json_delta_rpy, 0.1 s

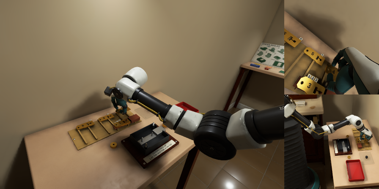R 578 -422 909, -7 -4 -100, 90 -43 -5, 12, tips 17 28 107, 18 64 108, 6 45 63, -10 43 56, -22 42 50. Base. Camera 276 65 1313, 33 -82 -47, -90 -42 9

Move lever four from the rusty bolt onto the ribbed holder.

{"arm": {"position": {"x": 3.2, "y": -6.5, "z": -8.6}, "rotation": {"roll": -0.1, "pitch": 0.2, "yaw": 0.0}, "grip": 0.00}}
